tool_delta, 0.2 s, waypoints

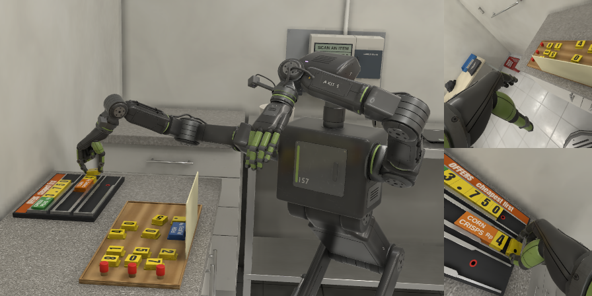R -404 626 1950, 14 99 -2, -99 14 10, 18, tips 15 23 124, 15 69 125, 7 44 63, -10 42 56, -22 41 51. L 112 433 1471, 0 100 0, 55 0 83, 96, tips 15 12 123, 21 -106 124, 4 -106 125, -13 -107 122, -28 -104 102. Base. Camera 671, 1 27 96, 100 -3 0

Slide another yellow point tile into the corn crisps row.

R501501506501501501485t501516496i502483496m500500500r500500500l501499501 L500500500 B500500500
